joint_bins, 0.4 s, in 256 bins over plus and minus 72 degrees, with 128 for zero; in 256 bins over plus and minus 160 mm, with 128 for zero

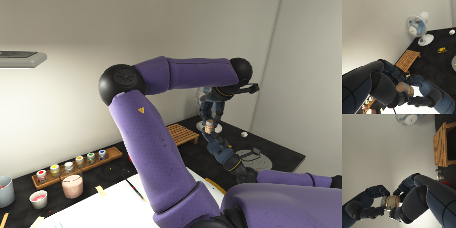R joints 86 0 -88 89 102 40 91, 525 201 994, -20 59 78, 88 46 -12, 23, tips 14 15 106, 26 54 108, 7 54 108. L joints -15 142 69 113 99 -93 94, 522 202 1034, -1 -1 -100, -88 -48 1, 22, tips 17 -18 106, 26 -55 107, 7 -55 107. Torso joints 131. Camera -95 322 1307, 92 2 -39, 4 -100 6

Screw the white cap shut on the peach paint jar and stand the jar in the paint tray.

128 128 128 128 128 128 128 24 128 128 128 128 128 128 128 128 128 117 106 140 131 131 155 56 19 128 128 128 128 128 128 128 128 128 128
